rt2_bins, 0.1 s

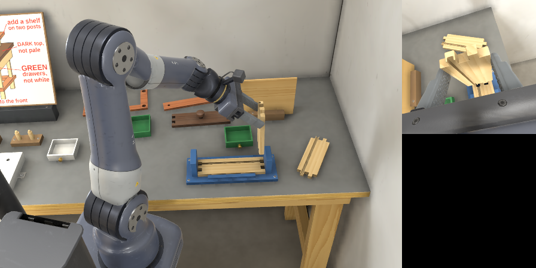R 427 -251 223, 20 -73 -66, -96 -27 0, 59. Base. Camera -421 -369 984, 68 23 -69, 25 -97 -6

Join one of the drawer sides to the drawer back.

0 128 127 122 128 128 128 140 128 128 128
